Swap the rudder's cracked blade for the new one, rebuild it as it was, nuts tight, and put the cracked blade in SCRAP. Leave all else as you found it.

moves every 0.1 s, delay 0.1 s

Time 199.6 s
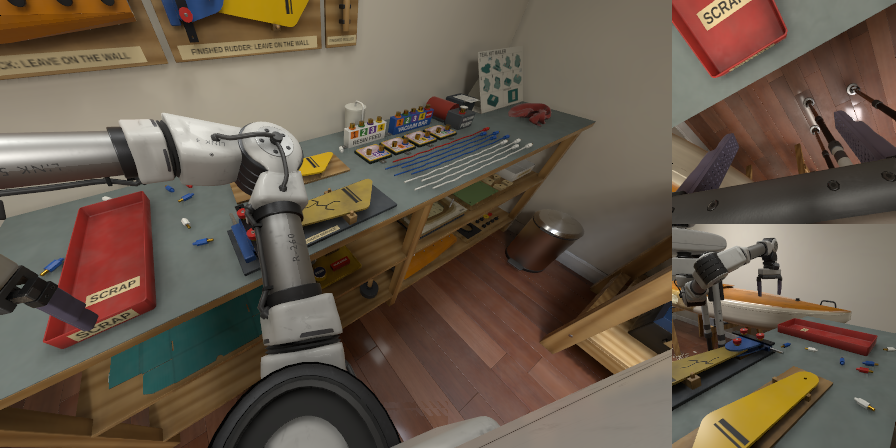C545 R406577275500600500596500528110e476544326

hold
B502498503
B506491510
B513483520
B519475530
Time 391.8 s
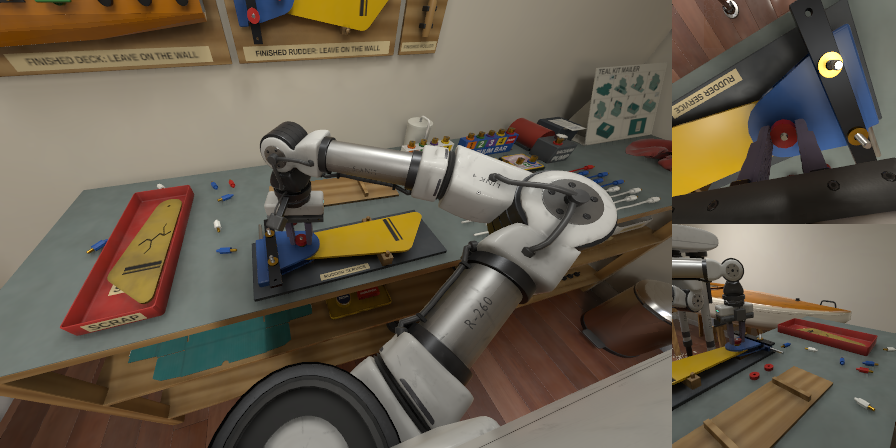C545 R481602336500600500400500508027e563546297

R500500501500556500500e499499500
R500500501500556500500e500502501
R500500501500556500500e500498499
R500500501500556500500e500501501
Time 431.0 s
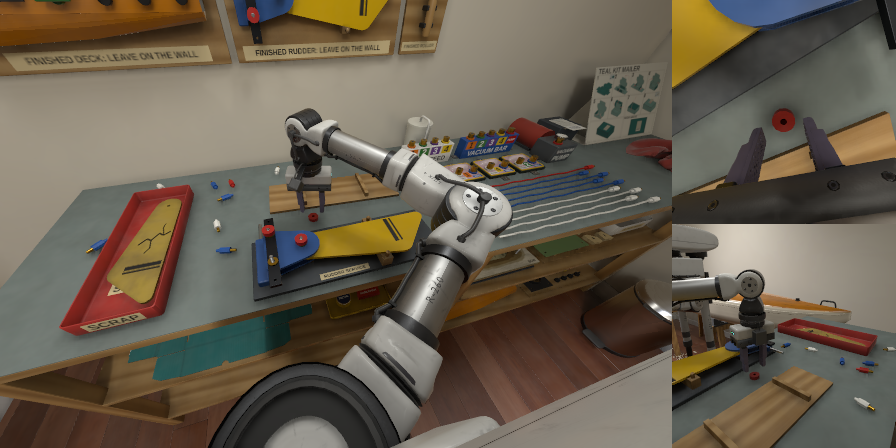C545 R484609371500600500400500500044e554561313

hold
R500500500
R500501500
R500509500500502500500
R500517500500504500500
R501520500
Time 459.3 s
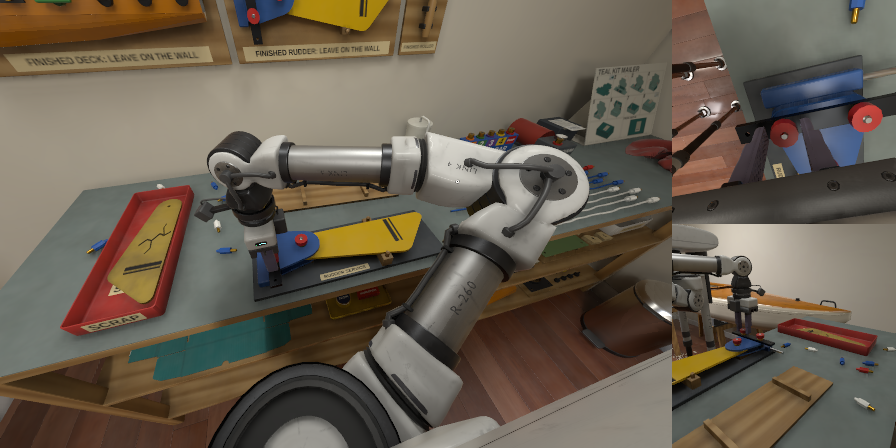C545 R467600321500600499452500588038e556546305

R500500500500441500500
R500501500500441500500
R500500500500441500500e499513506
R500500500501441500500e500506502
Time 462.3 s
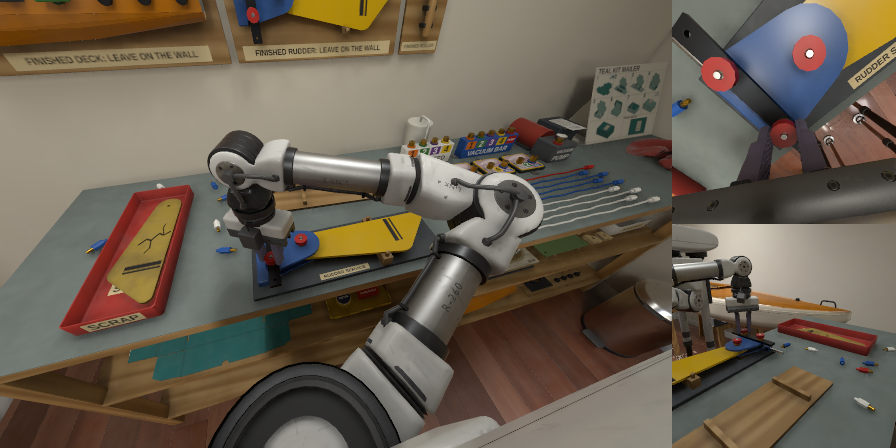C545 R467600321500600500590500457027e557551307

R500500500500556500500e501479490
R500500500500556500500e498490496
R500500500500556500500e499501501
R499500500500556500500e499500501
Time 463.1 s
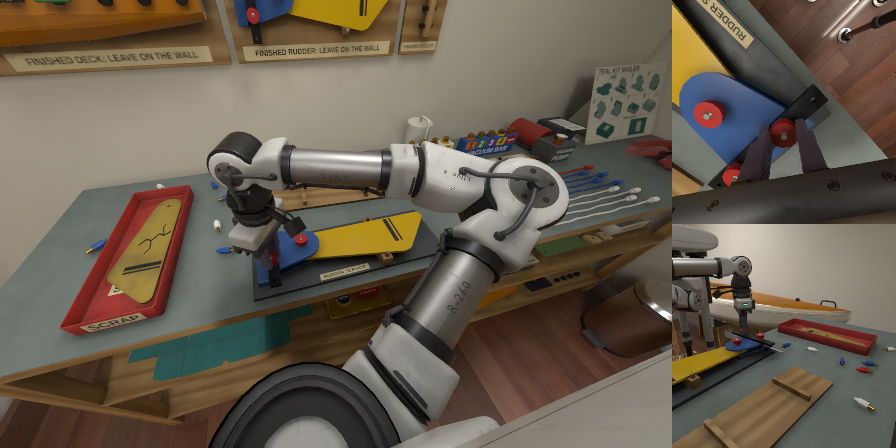C545 R467600321500600500453500412027e556546304

R499500500500556500500e501496498
R499500500500555500500e500499500
R500500501500556500500e500498499
R500500501500556500500e500501500
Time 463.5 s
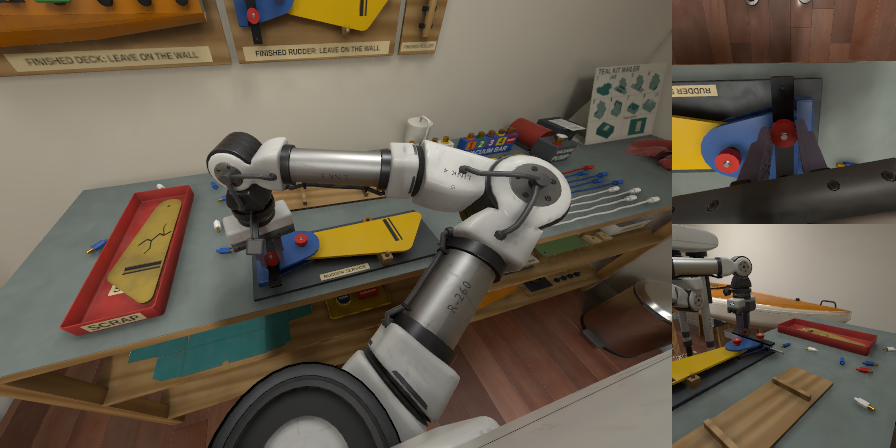C545 R467600321500600500407500462027e556545304

R500500501500556500500e500502501
R500500501500556500500e500500500
R500500501500556500500e500502501
R500500501500556500500e500496498
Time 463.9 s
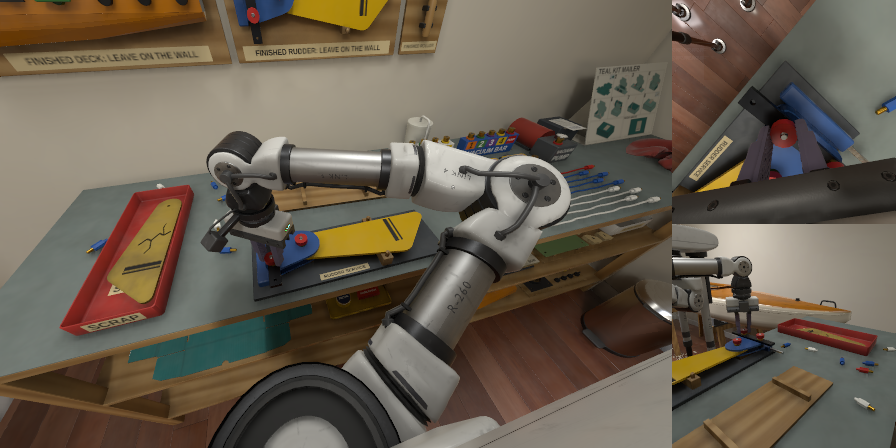C545 R467600321500600500413500549027e556546305

R500500501500557500500e500498499
R500500501500554500500e500493497
R500500500500536500500
R500500500
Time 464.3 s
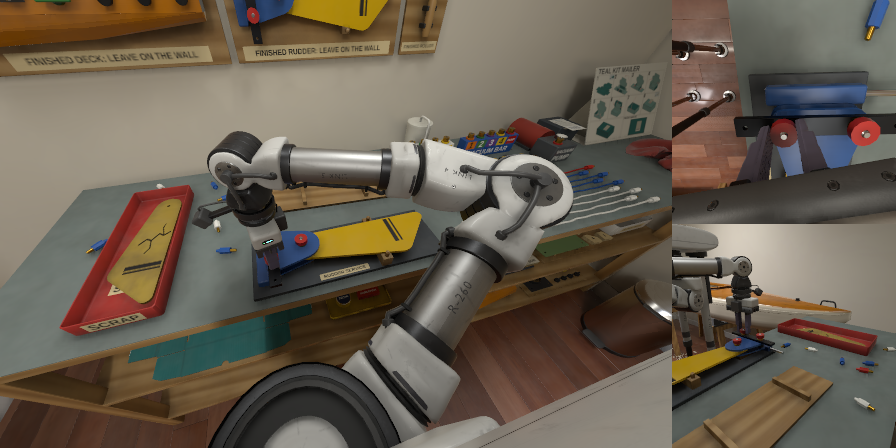C545 R467600321500600500462500593028e556544304

R500500500500505500500
hold
R500500500500502500516
hold
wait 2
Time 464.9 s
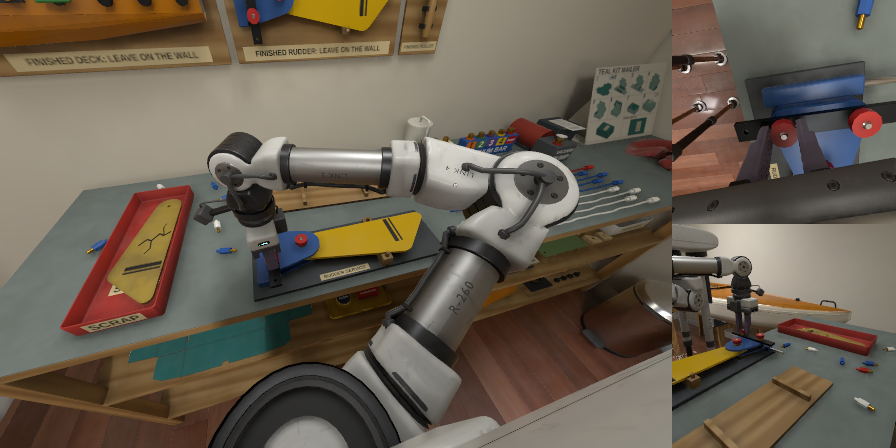C545 R467600321500600500465500594033e556543303

hold
hold
R500499500
R500492500
R500484500500498500540
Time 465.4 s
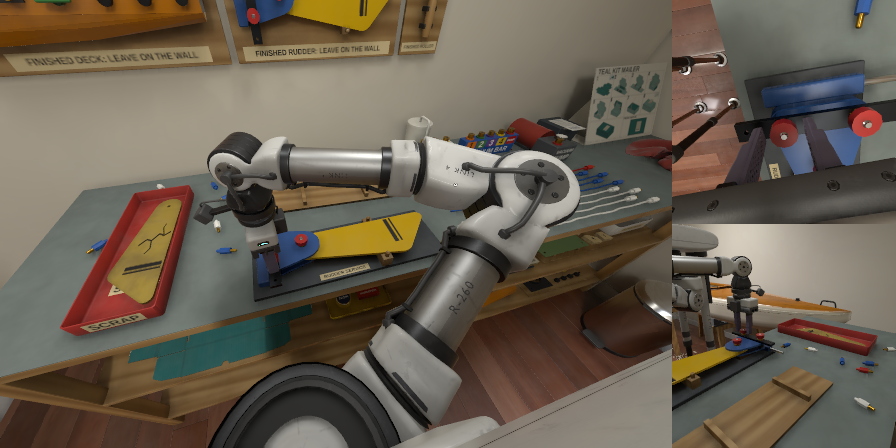C545 R467600321500600500466500594044e556543303

R500478500500485500540
R500476500500470500540e498510507
R501474498500458500540e498516511
R502473495500453500540e497517512
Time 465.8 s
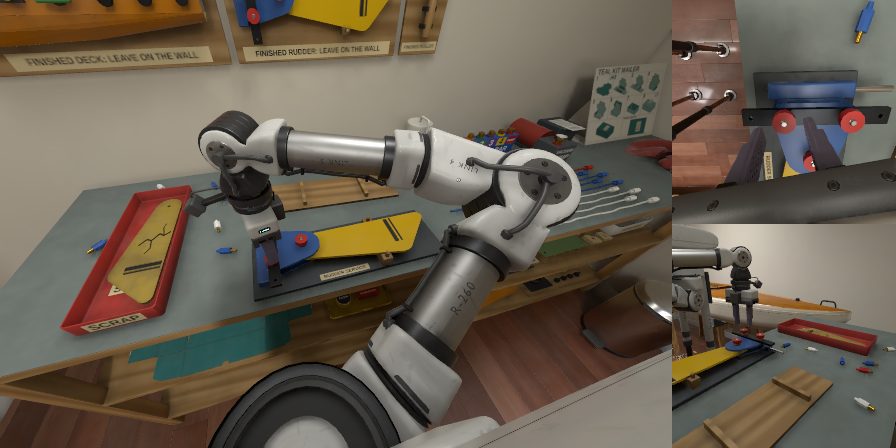C545 R467590321500600500441500580057e556545305

R504474491500451500540e498506505
R505477488500451500532e500500500
R506479483500451500500e504493493
R507482480500452500500e505491490
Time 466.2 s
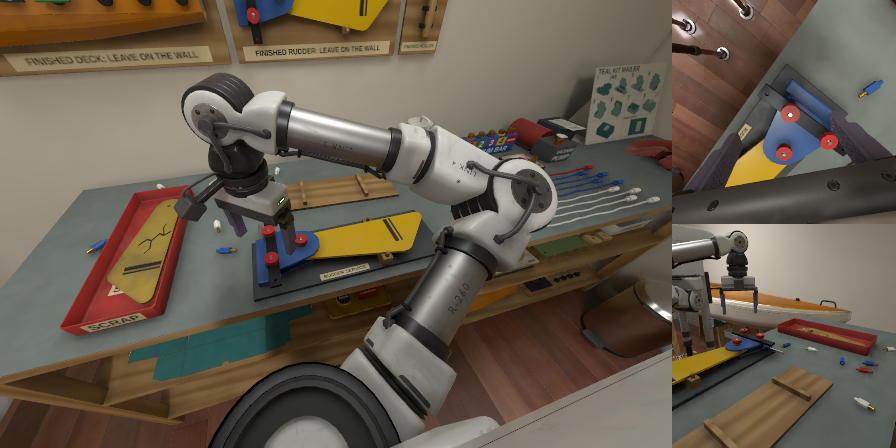C545 R469580317500600500403500523110e556546305

R508486479500457500500e506494490
R508490481500464500500e506497492
R505495488500479500500e503498495
R502498496500492500500
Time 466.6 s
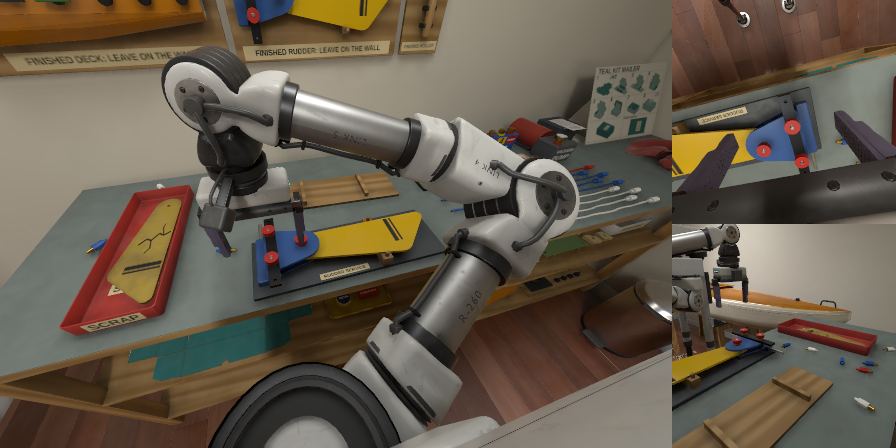C545 R472574309500600500406500466110e558544302

R500500500
hold
hold
hold
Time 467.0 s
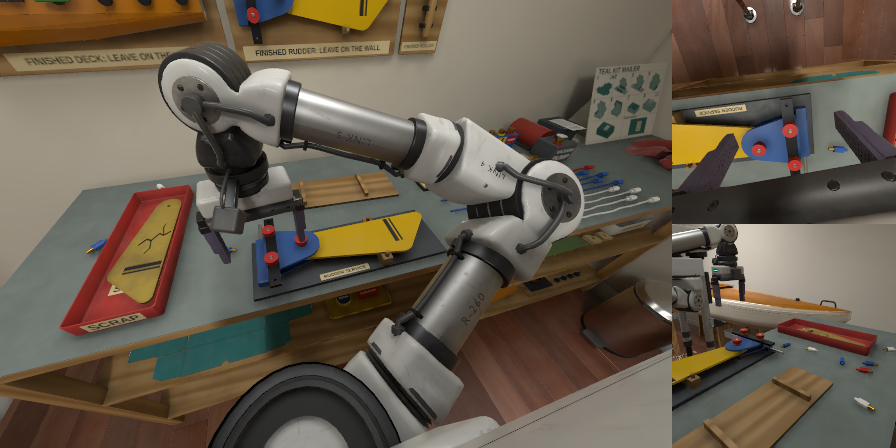C545 R472574308500600500407500463110e558544302

hold
hold
hold
hold
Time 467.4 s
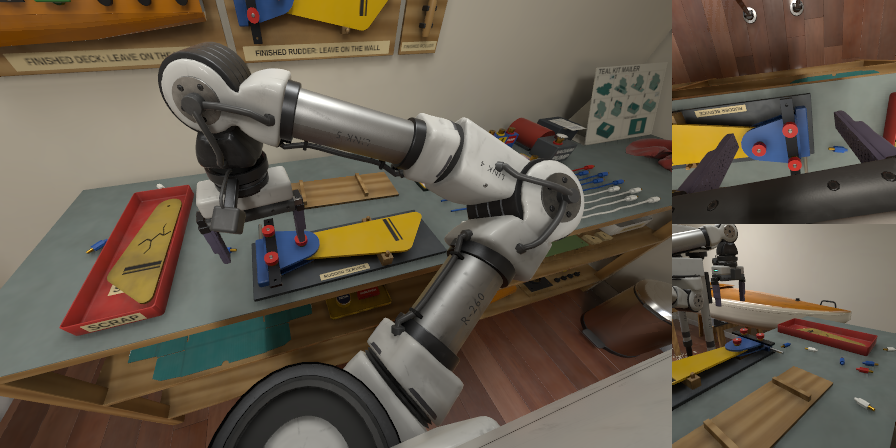C545 R472574308500600500407500463110e558544302

hold
hold
hold
hold
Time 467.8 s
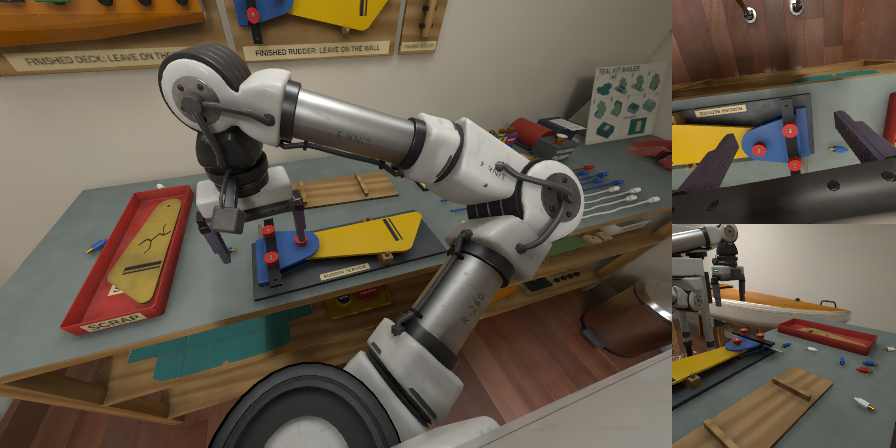C545 R472574308500600500407500463110e558544302

done
